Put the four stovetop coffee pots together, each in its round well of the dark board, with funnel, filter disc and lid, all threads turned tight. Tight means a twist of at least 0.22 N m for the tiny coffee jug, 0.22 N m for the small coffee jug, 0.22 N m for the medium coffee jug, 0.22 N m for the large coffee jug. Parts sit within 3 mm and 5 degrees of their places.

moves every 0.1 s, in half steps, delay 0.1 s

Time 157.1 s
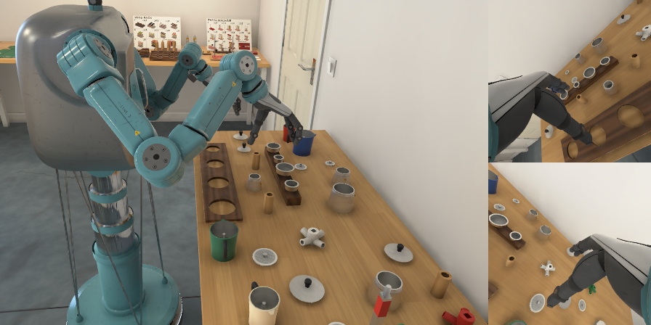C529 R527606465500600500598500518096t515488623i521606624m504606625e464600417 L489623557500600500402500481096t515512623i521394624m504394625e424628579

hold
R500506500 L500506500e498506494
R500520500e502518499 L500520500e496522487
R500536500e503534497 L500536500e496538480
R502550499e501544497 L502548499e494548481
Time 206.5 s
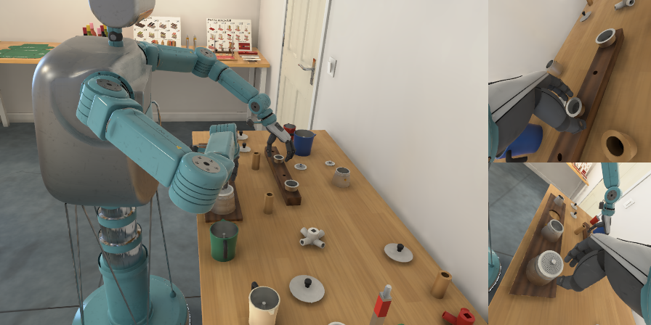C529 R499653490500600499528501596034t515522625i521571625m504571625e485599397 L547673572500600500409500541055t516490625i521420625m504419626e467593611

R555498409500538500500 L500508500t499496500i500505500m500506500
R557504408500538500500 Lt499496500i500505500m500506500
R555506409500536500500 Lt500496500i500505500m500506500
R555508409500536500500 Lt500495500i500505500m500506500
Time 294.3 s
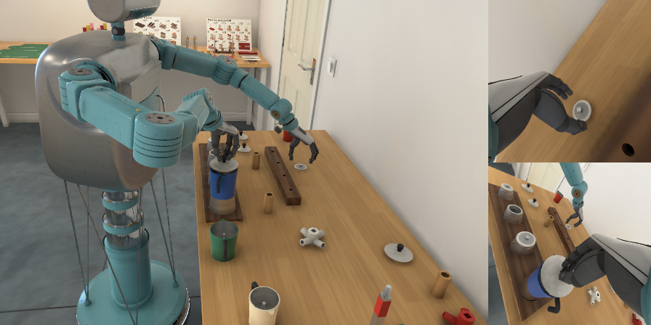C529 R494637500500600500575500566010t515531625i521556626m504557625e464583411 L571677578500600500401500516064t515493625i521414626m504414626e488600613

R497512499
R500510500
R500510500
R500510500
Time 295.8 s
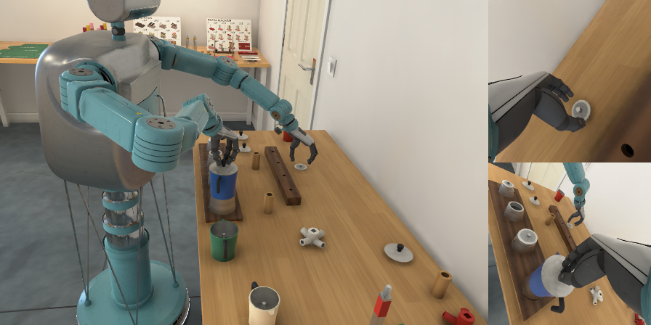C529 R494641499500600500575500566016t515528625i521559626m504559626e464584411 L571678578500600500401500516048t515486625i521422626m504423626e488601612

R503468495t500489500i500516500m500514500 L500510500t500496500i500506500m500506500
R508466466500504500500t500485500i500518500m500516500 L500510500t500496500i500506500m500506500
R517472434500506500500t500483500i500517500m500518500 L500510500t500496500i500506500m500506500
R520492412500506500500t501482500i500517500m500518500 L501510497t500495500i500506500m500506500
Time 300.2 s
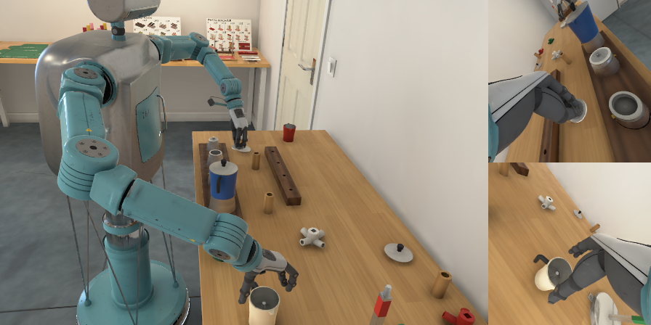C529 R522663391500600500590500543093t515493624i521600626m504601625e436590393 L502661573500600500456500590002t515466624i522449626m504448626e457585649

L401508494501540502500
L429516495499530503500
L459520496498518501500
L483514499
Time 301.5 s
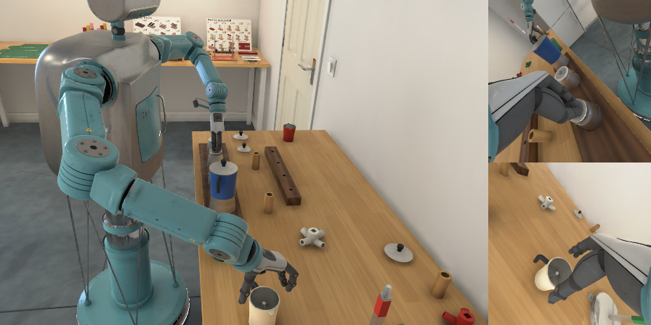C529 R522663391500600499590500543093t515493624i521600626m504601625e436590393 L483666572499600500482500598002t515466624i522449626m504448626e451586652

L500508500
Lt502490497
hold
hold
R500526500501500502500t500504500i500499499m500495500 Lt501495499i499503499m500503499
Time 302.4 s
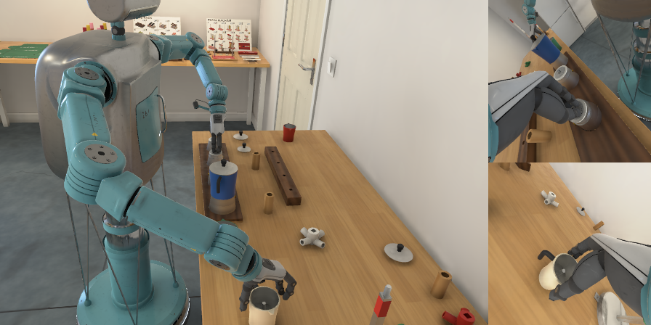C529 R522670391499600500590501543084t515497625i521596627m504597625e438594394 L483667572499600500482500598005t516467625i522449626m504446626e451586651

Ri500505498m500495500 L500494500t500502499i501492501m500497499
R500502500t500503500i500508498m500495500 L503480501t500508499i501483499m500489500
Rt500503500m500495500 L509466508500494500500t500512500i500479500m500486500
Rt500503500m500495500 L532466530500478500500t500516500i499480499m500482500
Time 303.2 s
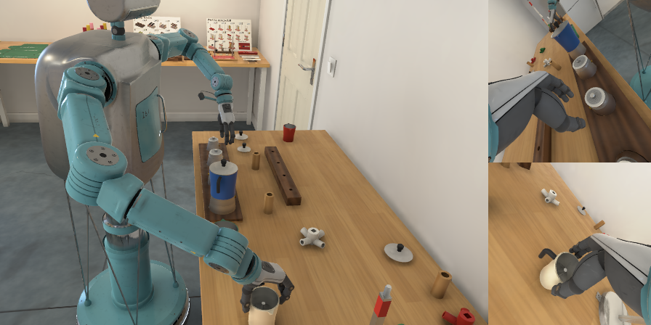C529 R522671391500600500590500543075t515504625i521603625m504585625e439594395 L495659582499600500459500591057t515491624i521419626m504420625e444583654

Rt500503500 L582502573502450499500t500508500
Rt500498500m500499500 L582504573499450498500t500501500
Rt500502500i500498501m500498500 L582506573499450498500
Rt500507500i500495502m500496500 L581506571502450499500i500499500
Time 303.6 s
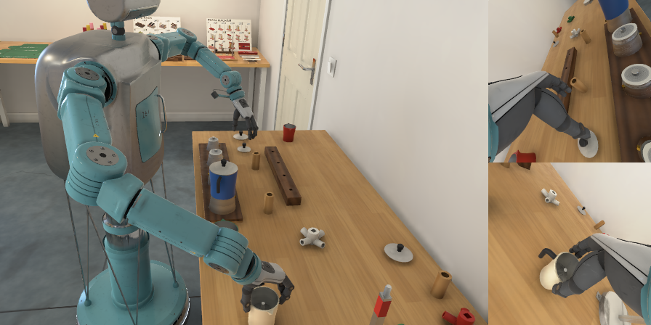C529 R522671391500600500590500543074t515506625i521603625m504586625e439594395 L513659598499600500428500569085t515504624i521404626m504404626e443582654

Rt500510500i500494502 L583508570502450499500
Rm500496499 L583508570502450499500e538502486
Rt500508500i500497501m500495499 L581508571502452499500e539498485
Rm500494499e502496499 L582508573501452497500
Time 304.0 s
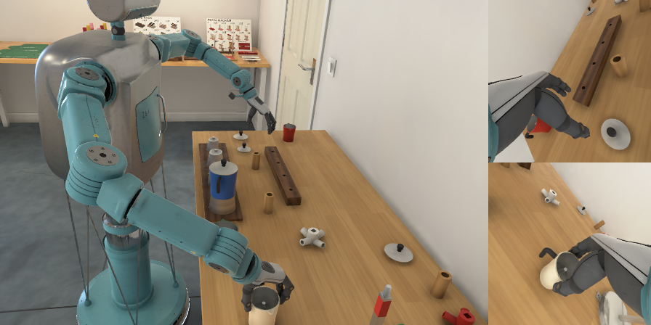C529 R522671391500600500590500543067t516509625i521597627m504586625e439594394 L532661615499600500406499534084t515503625i521403626m504404625e452583651

Ri500498500 L584510572501450497500
L583510570502450499500
L581510571502450499500
L581508571502452499500
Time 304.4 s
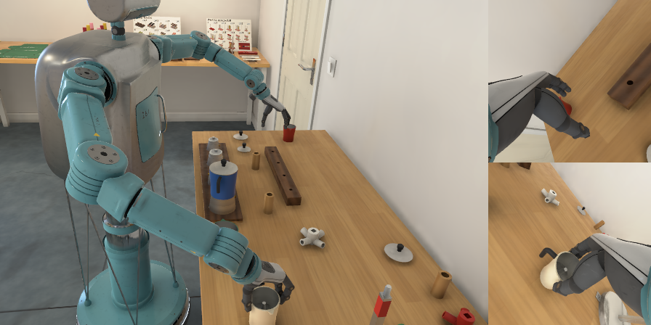C529 R522671391500600500590500543065t516509625i521593628m504585625e439594395 L548662629499600500400499502084t515503624i521403626m504404625e460584647

L576510566502454499500
L560508550502464499500
L539506532502478499500
L519504515502490499500
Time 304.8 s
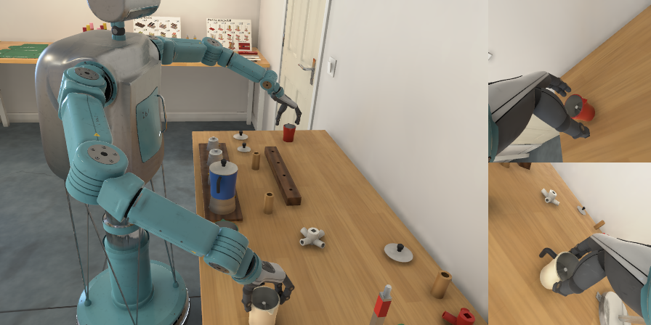C529 R522671391500600500590501543065t516509625i521593628m504585625e439594394 L564664644500600499405499467084t515503624i521403626m504404625e475589635

hold
hold
hold
R500484500t499508499i500503499 L500524500t500495500i500504500m500505500
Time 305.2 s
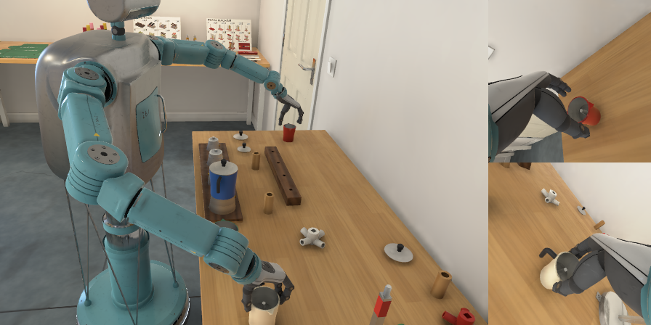C529 R522671391500600500590500543065t516509625i521593628m504585625e439594395 L566664645500600500406500465084t515503624i521403626m504404625e476589635

R499464503502496499500 L500546500
R494440514502486499500 L501542502i500504500m500505500
R488424529500474500500 L502524499t500496500i500504500m500505500
R478426545500458500500 Lt500496500i500504500m500505500
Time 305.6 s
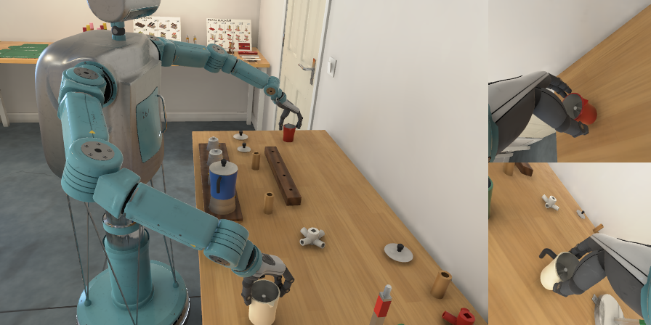C529 R521662393500600500587500549065t515509624i521593628m504585625e436589392 L566672645500600500406500465074t515498625i521408626m504409625e477594631

R472440557500446500500 L500502500t500496500i500504500m500505500
R469456567500438500500e501484497 Lt500496500i500504500m500505500
R468466571501434502500e511486503 Lt500496500i500504500m500505500
R467474574503432501500 Lt500496500i500504500m500505500
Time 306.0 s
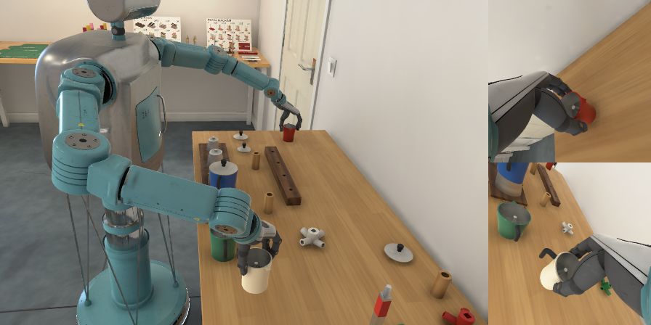C529 R515650405500600500560500580065t515509624i521593628m504585625e435585391 L566672645500600500406500465064t515493625i521413626m504416626e477594631

R467478575503430501500 Lt500496500i500504500m500505500
R465482574501430502500 Lt500496500i500505500m500505500
R467482574500432500500 Lt500496500i500505500m500501500
R467486574502432499500 Lt500496500i500505500m500499500
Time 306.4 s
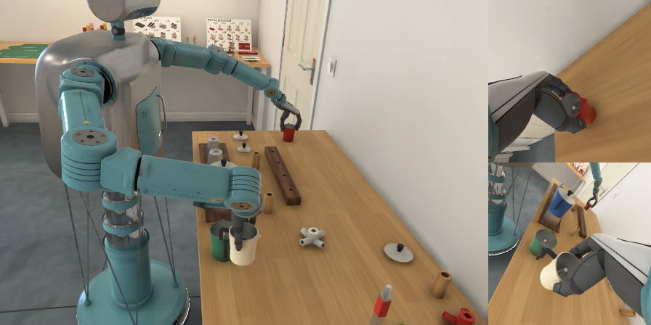C529 R508646419500600500519500598065t515509624i521593628m504585625e438585393 L566672645500600500406500465055t515489625i521418626m504421626e477594631

R467490569503436501500e536494516 Lt500501500i500505500
R476498552501452502500 Lt500499500i500501500m500501500
R486502534501470502500 Lt500495499i500503499m500503499
R492504515501486502500 Lt500489499i500505499m500504499
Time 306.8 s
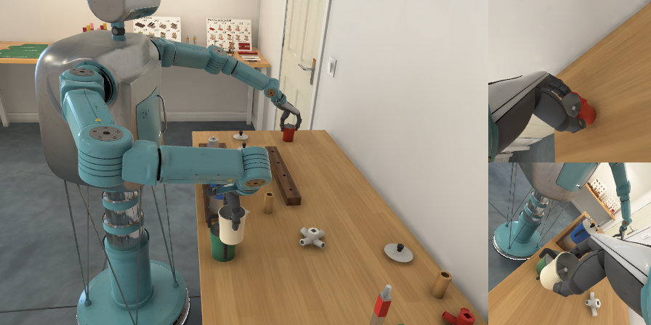C529 R501644434500600500471500596065t515509624i521593628m504585625e445585396 L566672645500600500406500465053t515489625i521421626m504420626e477594631

R497500505500496500500 Lt500489499i500506499m500504499
Lt500489499i499507499m500505499
Lt501489499
R499498498 L500498500
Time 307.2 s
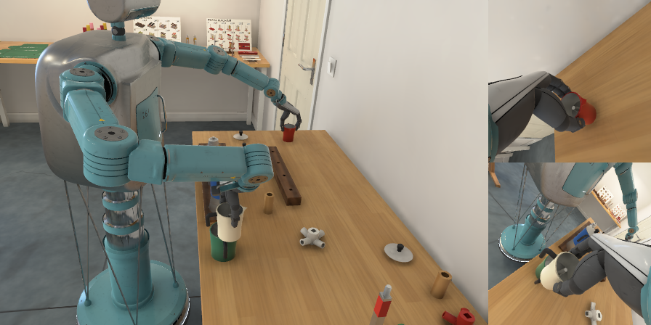C529 R501644435500600500468500595065t515509624i521593628m504585625e446585396 L566672645500600500406500465051t515487624i521422625m504421625e477594631

R499486498 L499482498
R500470500t499509500i500501500m501494500 L496462495
R500444500 L481444474
R500420500 L468434451
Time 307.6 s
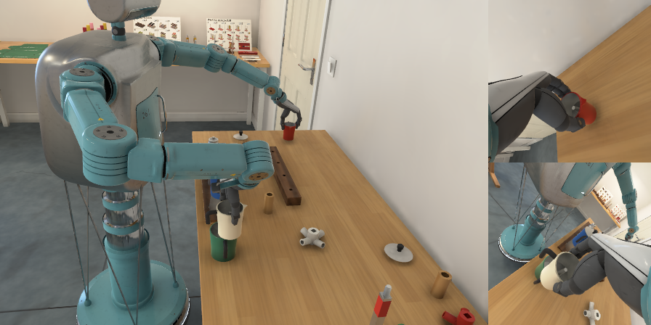C529 R501641435500600500468500595065t515509624i521593628m504585625e445584396 L566669645500600500406500465050t516487624i521422625m504422625e476592633

R500410500 L455438430e461454542
R500416500 L447452418500498500500e466464532
R500436500 L443466413
R500458500 L442472411
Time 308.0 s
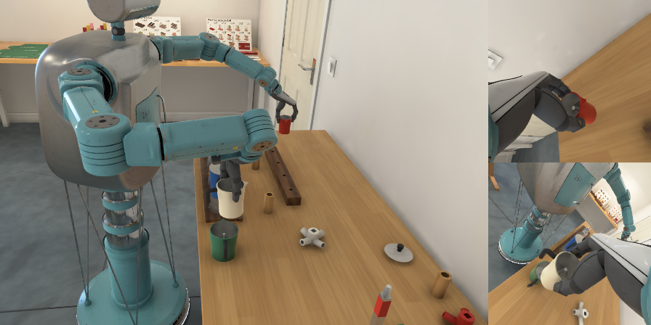C529 R501621435500600500468500595065t515510625i521595627m505586626e445577396 L556655629501600501407501464050t516487624i521422625m504422625e466582643

R500480500 L442478409
Rt500508500m500492499 L441482407
L439484408
L439486408e512496492
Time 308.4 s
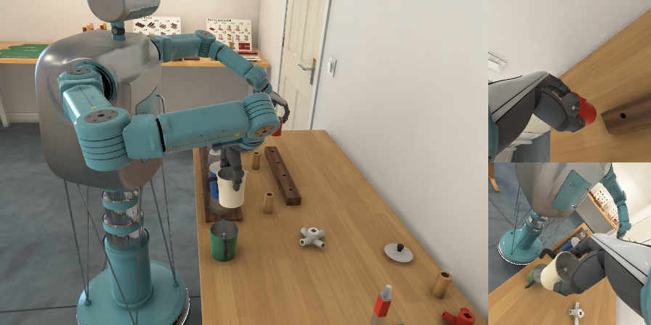C529 R501618435500600500468500595065t515510625i521595627m504586626e445577396 L543651609501600501407501464050t516487624i521422625m504422625e465581644

L441488407e522494485
L441490407e531496478
L442490409
L442490409
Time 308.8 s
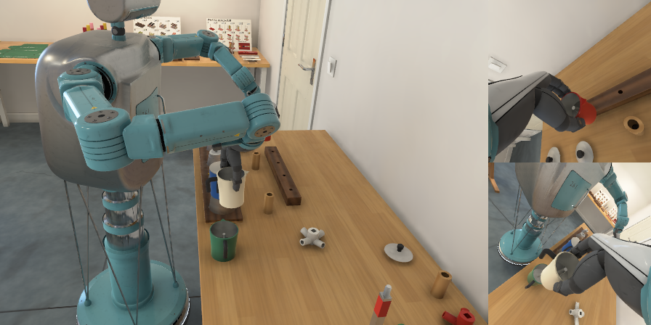C529 R501618435499600500468500595065t515510625i521595627m504586626e445577396 L530648589501600500407501464050t516487624i521422625m504422625e471581640

L441490407
L441492407e555502441
L441492407e557502429
L440492410e556506419
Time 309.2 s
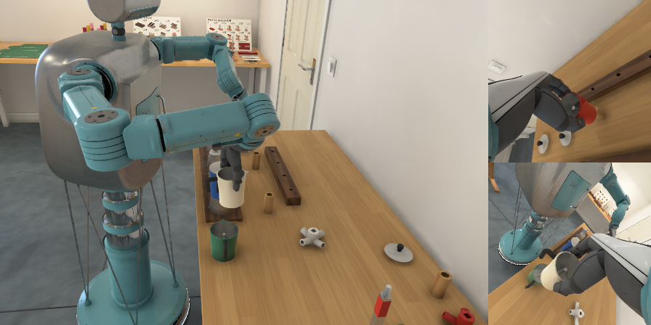C529 R501618435500600500468500595065t515510625i521595627m504586626e445577396 L519646571501600500407501464050t516487624i521422625m504422625e479582632

L440494410501498502500
L446498414t499489499i500507500
L458502434e535504426
L472504458e522486445
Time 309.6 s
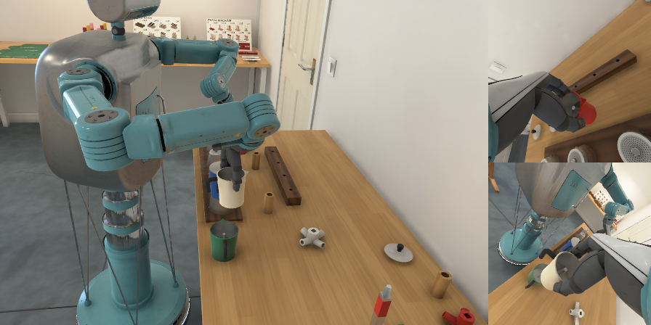C529 R501618435499600500468500595065t515510625i521595627m504586626e445577396 L505645550500600501407500463050t515487624i521422625m504422625e493584610

Rt501508500 L488502481e512484471
hold
L500500500
hold
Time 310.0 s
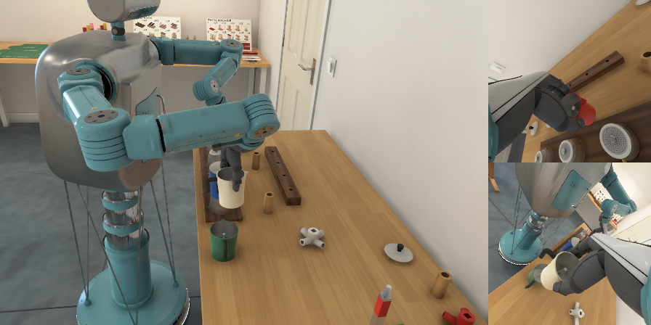C529 R501618435499600500468500595065t516510625i521595627m504585626e445577396 L503646546500600501407500463050t514487624i521422626m504422625e494582606

B500501501
B497508508
B492520520
B486534533
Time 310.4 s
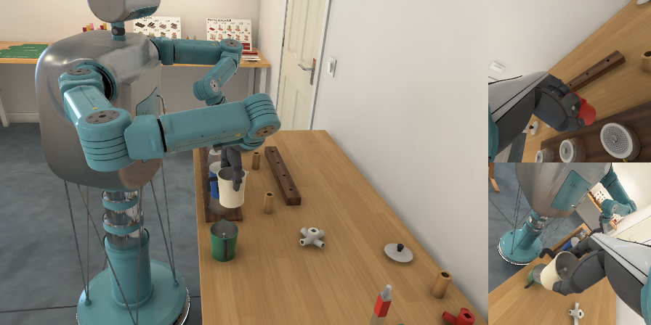C529 R502618438499600501466499594065t516510625i521595627m504585626e448577401 L502646549500600501408500462050t514487624i521422626m504422625e491582613

Lt501489499 B481544543
B478549548
B478550549
R497500499499500498500t499508499m500492498 B481545545
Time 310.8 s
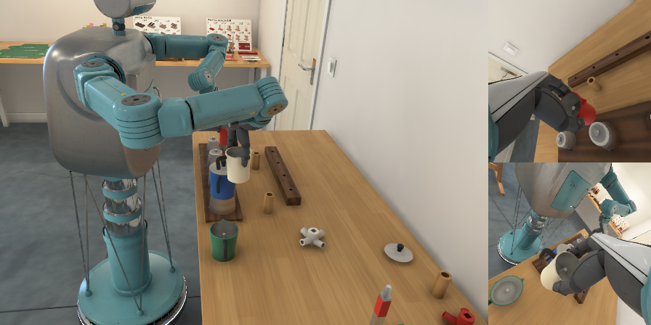C529 R505618469499600500455500590065t516510625i521595627m504585626e455577423 L492646579500600501413500451050t515487624i521422626m504422625e476582637

B485536536
R501500496 B490524524
B496510510
hold
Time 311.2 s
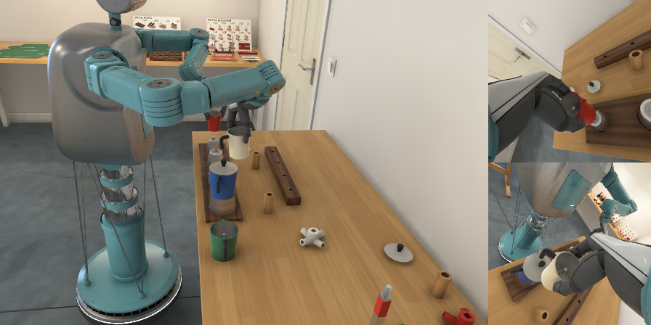C529 R505617501500600499445501584065t516510625i521595627m504585625e461577448 L479646608500600500419500441050t515487624i521422626m504422625e456582664

hold
hold
hold
hold
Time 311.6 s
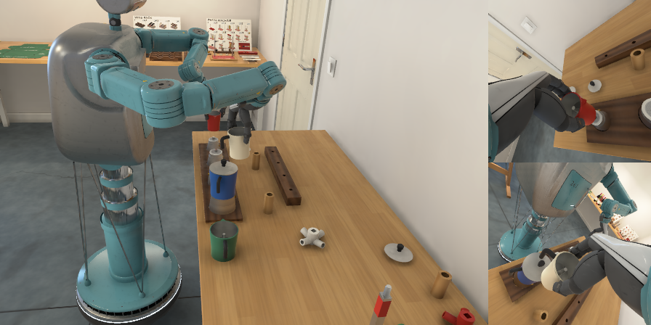C529 R505618499500600500445500584065t516510625i521595627m504585625e461577447 L480646606500600501419500441050t515487624i521422626m504422625e457582663

hold
L499508498
Rt498508500i500499500m501493499 L500520500
L500534500t502489499
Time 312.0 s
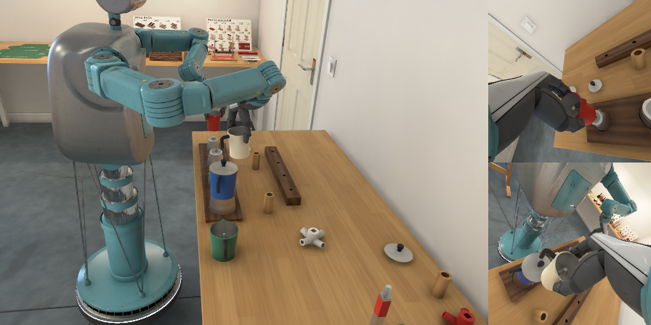C529 R505618499500600500445500584065t516510625i521595627m504585625e461577447 L480646607500600501419500441050t515487624i521422626m504422625e456583663

L499542498
L499538496
L499526498
hold
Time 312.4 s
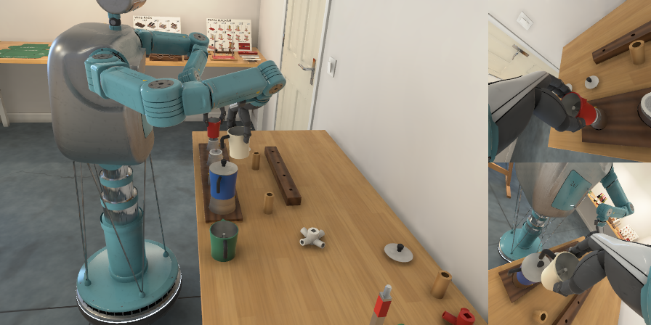C529 R505618499500600500445500584065t515509625i521593627m505585625e461577447 L480655606500600501419500441050t516487624i521422626m504422625e457589661

L500502500
hold
hold
L511504507489500512500
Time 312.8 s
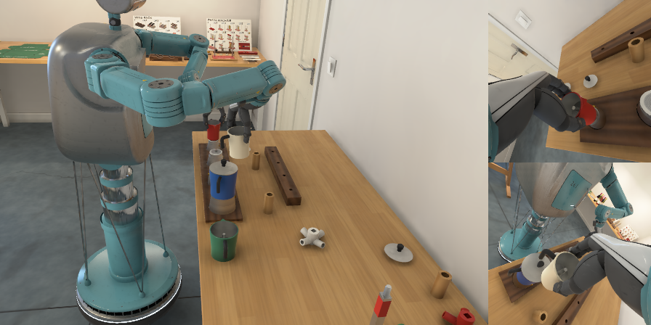C529 R505618499500600500445500584065t515509625i521593627m505585625e461577447 L480656606500600501419500441050t516487624i521422626m504422625e457589661

L521510514480500523500
L519510515481500521500e478492530
L509508508489500512500e488494516
L500504500e497500503
